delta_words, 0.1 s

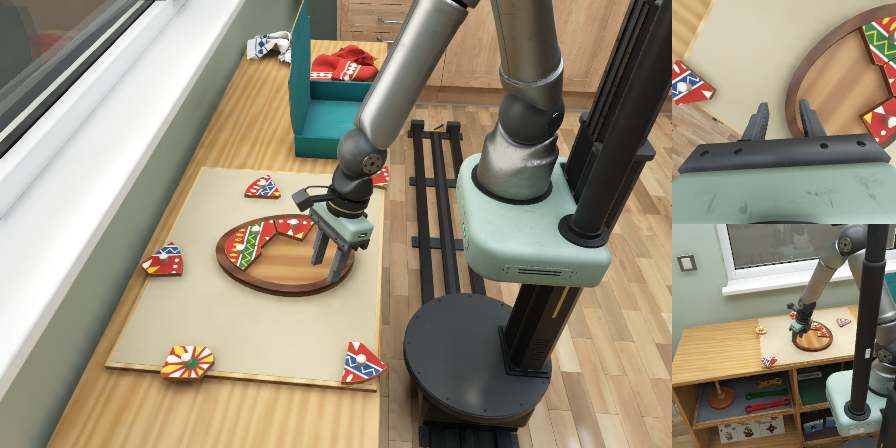R -15 661 620, -26 95 -18, -58 0 81, 41. Base. Camera 739, 0 67 74, 100 0 0

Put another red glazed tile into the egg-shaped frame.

R right 15 near 35 cw 12 B500500500
